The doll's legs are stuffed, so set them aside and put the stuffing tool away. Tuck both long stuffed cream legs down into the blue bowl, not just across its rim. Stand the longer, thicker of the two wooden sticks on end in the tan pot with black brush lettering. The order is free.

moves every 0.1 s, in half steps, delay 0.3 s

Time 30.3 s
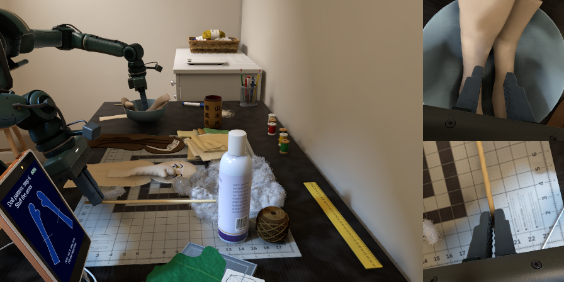C523 R443592392542591502506500400005e392523324 L434598562514599501521498402028e355532581

R507470585500464500500 L500528500
R506484581500462500500 L496500499
R506490578500462500500 L494474500
R504494574500462500500e533490540 L494460500
R503496572501462499500e530490540 L494452500
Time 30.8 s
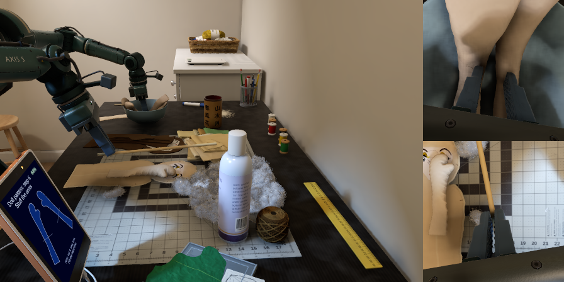C523 R445576414540591512530500405005e405515335 L434606562515599501521498402028e356534580

R502498571501462499500e529496542 L497440500
R502498571500462500500 L503422500
R502498571501462501500 L503404497499500501500
R502498571501462501500 L507394490497496503516
R502498565500464500500 L519402465497488506500
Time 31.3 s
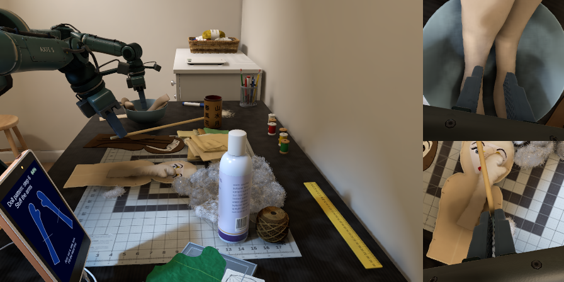C523 R446574434534591526563499422005e415513348 L433595562515599501521498402028e353531581

R502498557500470500500 L532422436494478511500
R501498533500482500500 L541446413491470514500e595492472
R500498511 L547464399491466514500
R500500500 L549474395490464515500
L547476393490464515500
